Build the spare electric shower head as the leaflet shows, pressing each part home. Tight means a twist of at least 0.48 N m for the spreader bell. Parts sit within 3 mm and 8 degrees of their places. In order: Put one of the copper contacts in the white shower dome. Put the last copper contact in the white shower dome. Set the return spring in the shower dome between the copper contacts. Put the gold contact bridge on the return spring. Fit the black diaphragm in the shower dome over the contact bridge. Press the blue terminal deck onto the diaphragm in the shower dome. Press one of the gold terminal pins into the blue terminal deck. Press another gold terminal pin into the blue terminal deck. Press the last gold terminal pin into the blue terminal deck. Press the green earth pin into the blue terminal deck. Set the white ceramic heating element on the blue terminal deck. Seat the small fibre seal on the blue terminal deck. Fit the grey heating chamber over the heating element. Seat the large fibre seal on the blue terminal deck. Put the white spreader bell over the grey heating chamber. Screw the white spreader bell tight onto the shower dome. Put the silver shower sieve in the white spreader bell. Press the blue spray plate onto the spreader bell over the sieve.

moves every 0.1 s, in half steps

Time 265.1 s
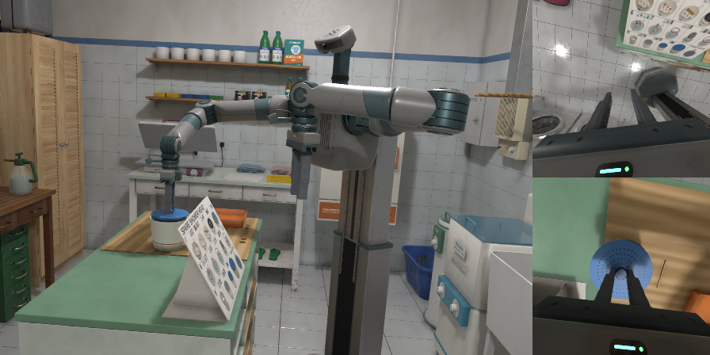C510 R412620689500600500507500600026e439521764 L525565547499600500473500596044e604502514

R499514502
R502514501
R502510501
hold
hold
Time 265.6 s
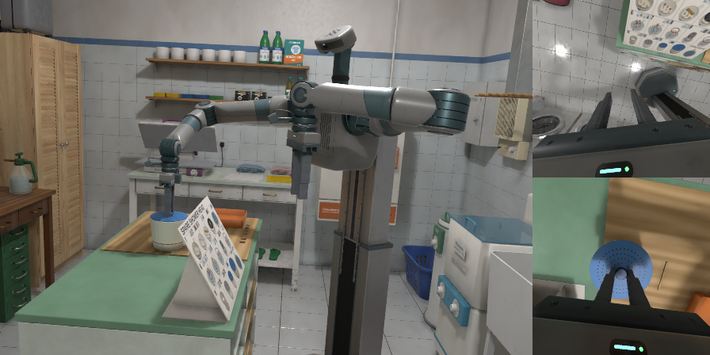C510 R411622689500600500508500600026e439523763 L525565547499600500473500596044e604502514

R502508501
R502516501
R501522503
R501528503
R501530503
hold
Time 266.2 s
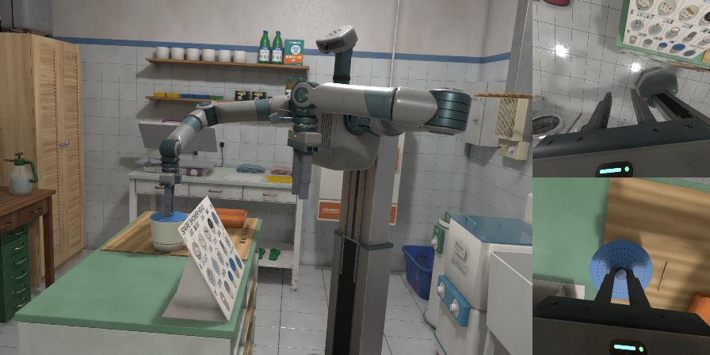C510 R411622689499600500507500600026e439523763 L526565547499600500473500596044e604502514

hold
R503522504
R503508504
R503494504
R503486504
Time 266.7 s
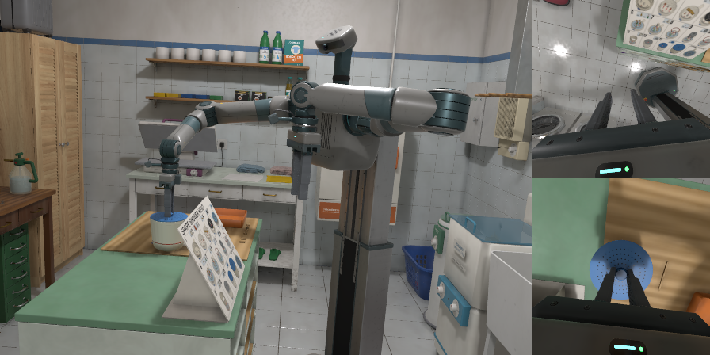C510 R411623689499600500507500600026e439523763 L525565547499600500473500596044e604502514

R501478503
R504478502
R504480500
hold
hold
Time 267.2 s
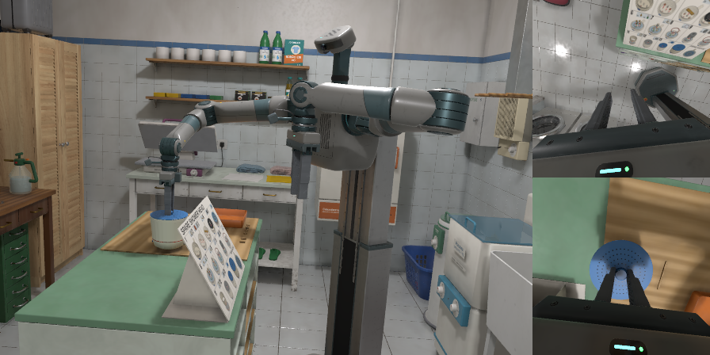C510 R411621689500600500507500600026e439522764 L525565547499600500473500596044e604502514

hold
hold
R502500501
R502502501
R504506502
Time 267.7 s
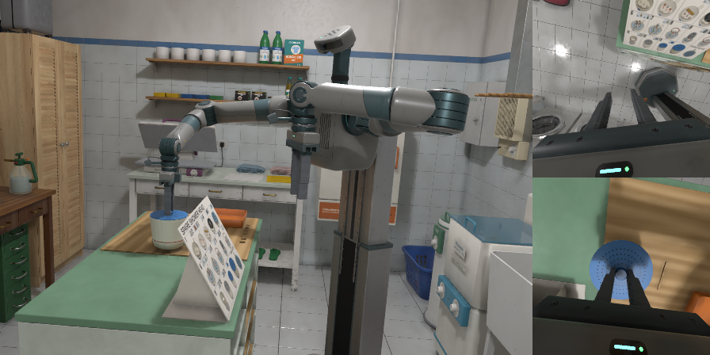C510 R411621689500600500508500600026e439523764 L525565547499600500473500596044e604502514

R502506501
R502504501
R502500501500500500512
hold
hold
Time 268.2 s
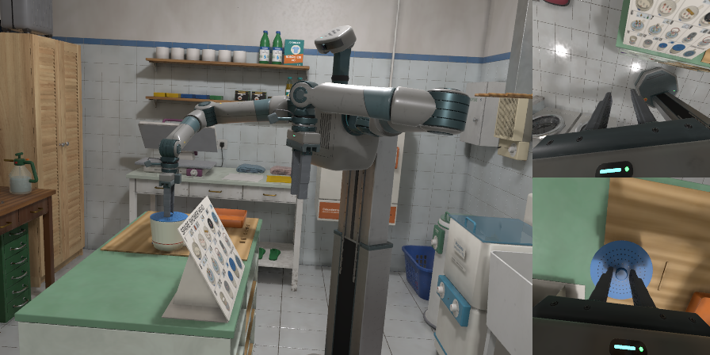C510 R411622689500600500508500600038e439523764 L525565547499600500473500596044e604502514

hold
hold
hold
hold
R504470502
R509442505500500500522
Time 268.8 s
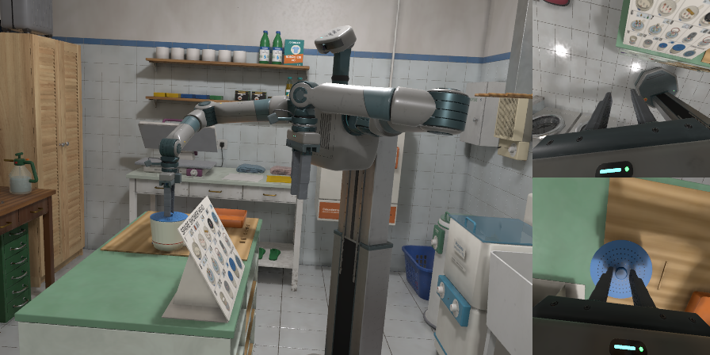C510 R411622689500600500508500600038e439523764 L525565547499600500473500596044e604502514

R530414511
R559406520e512452541
R584408529e519454551
R599418532e521456554
R594442532
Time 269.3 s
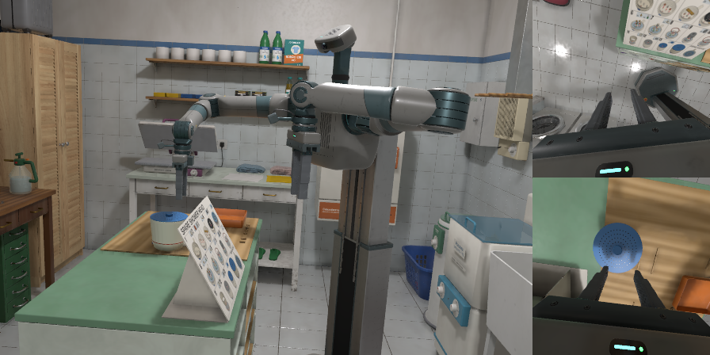C510 R424603693499600500508501600060e442514773 L525565547499600500473500596044e604502514

R579466526
R551484518
hold
hold
hold
